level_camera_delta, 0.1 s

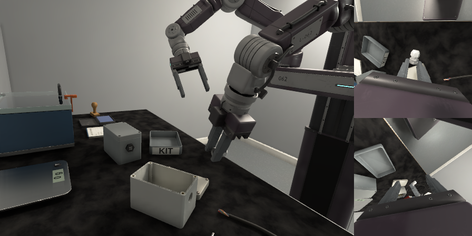R 71 109 743, 32 76 -57, 95 -27 17, 81. L 110 231 495, -16 93 33, 36 37 -86, 25. Camera 1176, 2 28 96, 100 -6 0

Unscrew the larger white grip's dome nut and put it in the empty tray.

R503509487501541469496 L490497517515480499475
